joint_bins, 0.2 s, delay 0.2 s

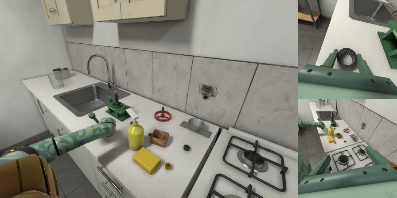R joints 71 47 -7 130 -114 110 -44, 377 -168 1317, 43 76 -49, 89 -28 35, 110. L joints -10 60 7 98 39 -105 -51, 339 690 909, 4 80 -59, 100 -3 2, 58. Torso joints 352. Base. Head 44 27. Camera 127 64 1418, 64 62 -46, 69 -72 0

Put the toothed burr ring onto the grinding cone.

128 128 128 128 128 128 128 255 124 130 139 136 138 117 127 112 128 128 128 128 128 128
